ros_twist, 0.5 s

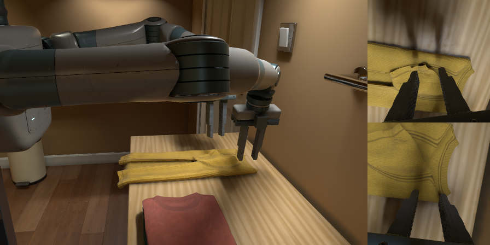R 729 -58 843, 0 15 -99, 100 0 0, 36. L 663 73 868, 1 -12 -99, 96 28 -3, 36. Base. Camera 394 -762 1215, 17 93 -34, 99 -17 3

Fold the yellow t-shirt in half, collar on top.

right_twist: {linear: {x: 0.001, y: 0.002, z: -0.007}, angular: {x: 0.00, y: 0.00, z: 0.00}}
right_gripper: {position: 0.036}
left_twist: {linear: {x: 0.082, y: 0.010, z: -0.034}, angular: {x: -0.02, y: -0.03, z: -0.44}}
left_gripper: {position: 0.036}
cmd_vel: {linear: {x: 0.000, y: 0.000}, angular: {z: 0.000}}
